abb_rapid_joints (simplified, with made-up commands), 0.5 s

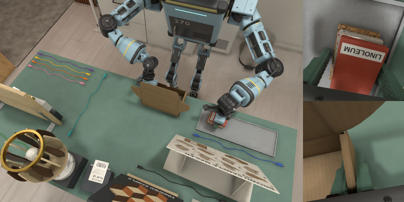R joints 107 31 -107 107 41 -69 91, 564 -116 887, 61 0 -80, 1 -100 0, 9. L joints 82 43 -60 85 67 -96 -58, 552 310 878, 0 0 -100, -100 5 0, 74. Torso joints 447. Base. Camera 1051 191 1913, -41 -22 -88, -38 92 -6
T_ROB_R: MoveAbsJ [107.0,30.5,-107.1,106.6,40.7,-69.0,91.4], v10, fine, tool0;
T_ROB_R: g_MoveTo 9.3;
T_ROB_L: MoveAbsJ [81.7,43.1,-59.7,84.7,67.3,-96.0,-58.4], v10, fine, tool0;
T_ROB_L: g_MoveTo 73.9;
Set_torso [446.7];
Set_base [0.0,0.0,0.0];

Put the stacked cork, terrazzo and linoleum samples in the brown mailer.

T_ROB_R: MoveAbsJ [106.9,30.5,-107.3,106.9,39.7,-69.2,91.8], v10, fine, tool0;
T_ROB_R: g_MoveTo 8.0;
T_ROB_L: MoveAbsJ [81.8,43.1,-59.6,84.7,67.6,-96.3,-58.3], v10, fine, tool0;
T_ROB_L: g_MoveTo 67.6;
